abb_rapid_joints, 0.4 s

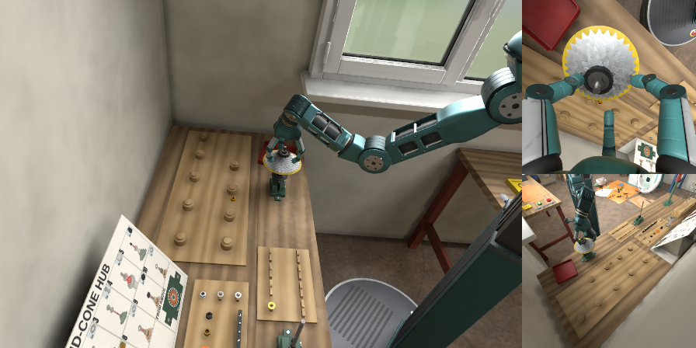R joints -22 36 79 -36 -94 -123, 579 129 193, 1 0 -100, -72 70 -1, 77, tips 0 -50 153, 39 23 153, -39 23 152. Torso joints 728. Base. Camera 76 927 914, 44 -61 -66, -74 -66 11
MoveAbsJ [-21.7,35.6,79.4,-36.3,-94.4,-123.5], vmax, fine, tool0;
g_MoveTo 76.9;
Set_thumb [0.0,-49.7,152.9];
Set_index [39.3,22.7,152.7];
Set_middle [-39.1,22.6,152.1];
Set_torso [727.8];
Set_base [0.0,0.0,0.0];

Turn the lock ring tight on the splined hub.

MoveAbsJ [-21.9,30.4,88.8,-36.8,-98.3,-126.1], vmax, fine, tool0;
g_MoveTo 63.1;
Set_thumb [0.0,-42.4,151.9];
Set_index [38.4,22.2,152.0];
Set_middle [-39.0,22.6,152.2];
Set_base [0.1,0.0,0.0];
